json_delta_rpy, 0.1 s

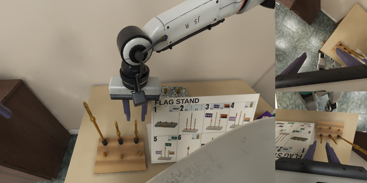R 347 -140 235, 0 0 -100, 49 87 0, 40. L 399 222 371, 1 -1 -100, 35 -94 1, 128. Base. Head -28 46. Camera 141 -38 603, 61 -33 -72, -47 -88 0

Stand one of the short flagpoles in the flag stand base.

{"right": {"position": {"x": 0.3, "y": -0.2, "z": -3.2}}}
